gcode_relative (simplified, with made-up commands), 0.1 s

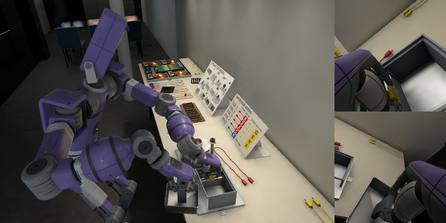R 544 -321 272, -1 0 -100, 99 15 -1, 13, tips 16 28 124, 16 67 125, 6 45 63, -10 43 56. L 621 -50 77, 0 4 -100, -90 -44 -2, 22, tips 15 -20 124, 15 -72 125, 7 -43 70, -10 -41 62. Base. Camera 676 -862 883, -25 83 -49, 96 26 -6

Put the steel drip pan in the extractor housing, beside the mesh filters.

T1 G91 G1 X2.9 Y6.6 Z-2.0 A0.0 B0.0 C0.5 S0.0
T2 G91 G1 X-0.8 Y0.7 Z7.3 A0.3 B0.4 C0.0 S24.9
